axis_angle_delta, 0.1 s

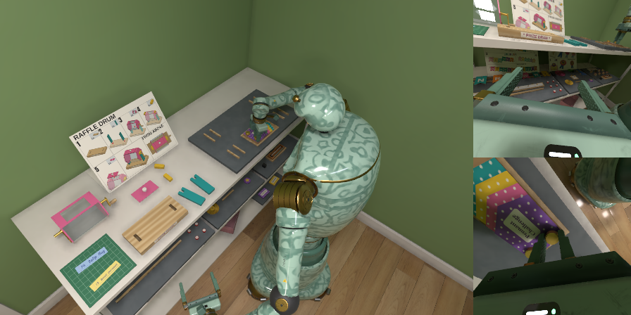R 405 -234 55, 0 0 -100, -77 64 0, 24. L 282 506 -25, 77 -64 -7, -64 -77 -4, 110. Base. Camera 10 786 1132, 29 -59 -75, -87 -49 4

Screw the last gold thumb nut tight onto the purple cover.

right position: 0.0 0.1 0.0; rotation: 0.04 0.00 1.00 6.6; gripper: 1.8
left position: 0.0 0.0 0.0
base: 0.0 0.0 0.0
